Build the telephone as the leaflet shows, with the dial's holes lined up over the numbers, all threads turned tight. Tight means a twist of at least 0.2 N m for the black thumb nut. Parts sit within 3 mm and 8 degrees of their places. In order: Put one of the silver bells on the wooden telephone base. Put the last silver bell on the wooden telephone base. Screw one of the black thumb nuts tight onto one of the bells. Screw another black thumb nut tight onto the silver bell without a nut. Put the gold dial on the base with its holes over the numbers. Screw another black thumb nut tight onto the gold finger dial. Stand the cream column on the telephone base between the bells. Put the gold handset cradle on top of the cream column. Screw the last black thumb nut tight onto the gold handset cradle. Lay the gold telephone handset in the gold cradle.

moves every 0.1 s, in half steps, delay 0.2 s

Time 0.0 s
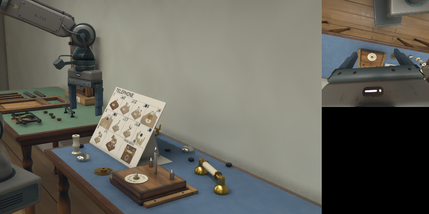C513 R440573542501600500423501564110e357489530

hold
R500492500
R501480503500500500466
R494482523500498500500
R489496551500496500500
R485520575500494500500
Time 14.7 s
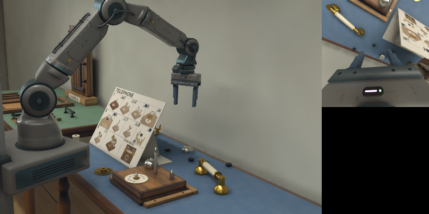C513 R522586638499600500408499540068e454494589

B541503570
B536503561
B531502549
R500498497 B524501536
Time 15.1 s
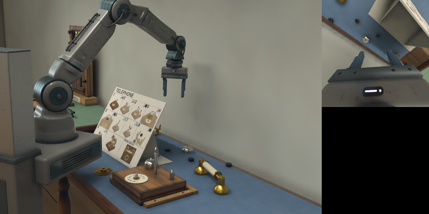C513 R511586681499600500402500519068e455494619

R502498496 B515501523
hold
R501498494
hold
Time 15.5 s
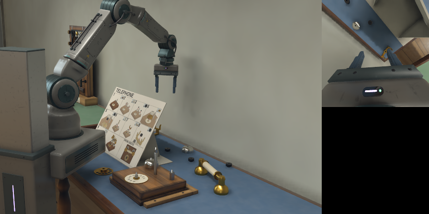C513 R503586700500600500400500509068e453494635

hold
hold
hold
hold
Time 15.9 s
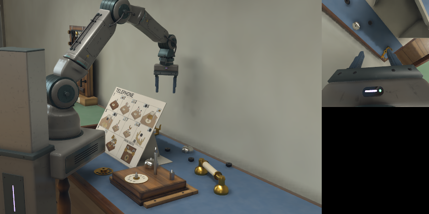C513 R503586699500600500400500509068e453494635

R502488499500502500500
R505480497500508500508
R520500483500518500500
R537534469500528500500
R549568458500534500500
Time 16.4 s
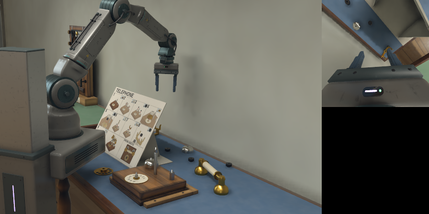C513 R504584698499600500401499512073e453494634

R551584457500536500500
R549590458500538500500
R549592458499538498500
R549592458499538498500
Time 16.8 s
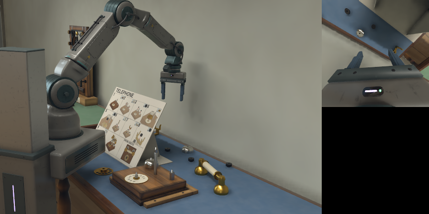C513 R513596691499600500406499534076e458498635

R547592459500536500500
R548592461502534499500
R547592462502532499500
R535590470499526498500
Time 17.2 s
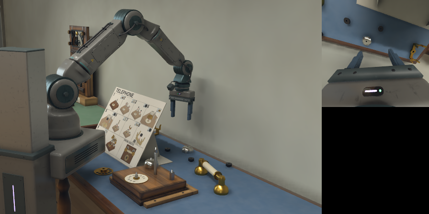C513 R523615682499600500419499558076e467507637

R521584481499520498500
R509564491500512500500
R502540496
R500518500
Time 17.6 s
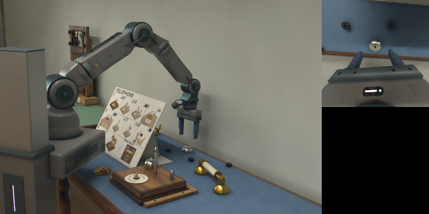C513 R531634676500600500432500573076e475519639

hold
hold
hold
hold
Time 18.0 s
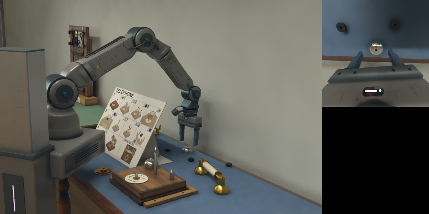C513 R531640676499600500434499575076e477522640

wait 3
R499508498
R497520500
R497536502
R497544502
R498540501
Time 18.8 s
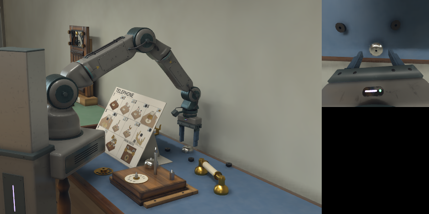C513 R531642676499600500433499575076e478523640

R500528500
R500512500
hold
R498500501
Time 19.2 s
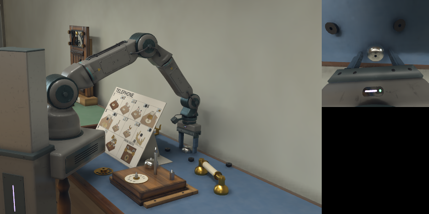C513 R531649676499600500433499575076e480528642

R498500501500500500460
R498500501500500500460
R499500498500500500460
R500500500500500500490
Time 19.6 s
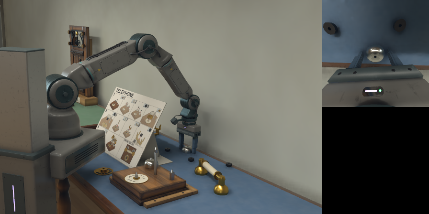C513 R530650676499600500433499575056e480529642

R500500500500500500490
R500500500500500500490
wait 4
R500488500
R500472497
R507450485
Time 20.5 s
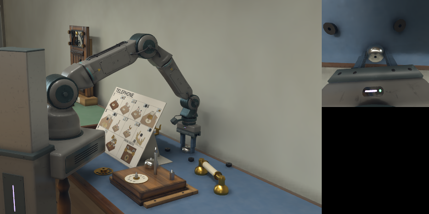C513 R530650676499600500433499575051e480529642

R515436465500502500500
R527446437
R537464413500504500500
R543476401500504500500
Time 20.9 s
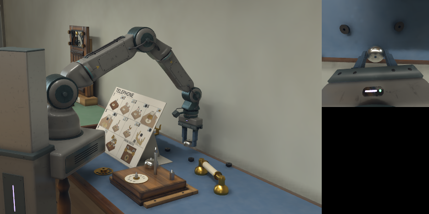C513 R532639671500600500434499575051e478522639

R545478400500504500500
R541480402
R539480402500504500500
R532478399500504500500
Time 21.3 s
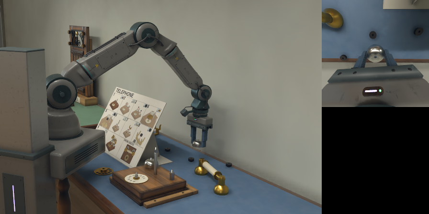C513 R541634651500600500436499577051e481517627

R524476395500504500500
R511476394500506500500
R498476394500506500500
R481474396500506500500
